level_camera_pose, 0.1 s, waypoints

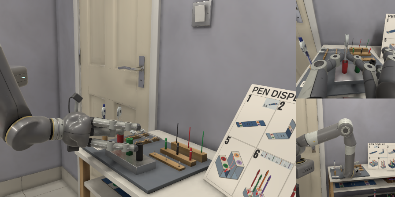R -90 249 794, 83 13 55, 56 -2 -83, 5, tips 0 -16 176, 30 110 168, 0 13 178, -30 110 168. Base. Camera 1118, 0 19 98, 100 -3 0
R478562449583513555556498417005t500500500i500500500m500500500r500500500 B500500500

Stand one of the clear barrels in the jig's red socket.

R477562448582514555556500417008t500498500i500501500m500502500r500501500
